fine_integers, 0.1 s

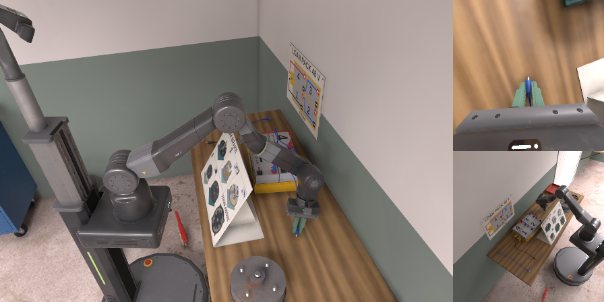R 676 -29 22, -16 -19 -97, -99 1 16, 12. Base. Camera 525 -834 1013, -9 79 -61, 100 7 -6
67560,-2928,2214,20520,-20378,363,1161,0,0,0

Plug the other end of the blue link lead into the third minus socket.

67644,-2346,4863,20995,-20395,-187,22,2,17,0
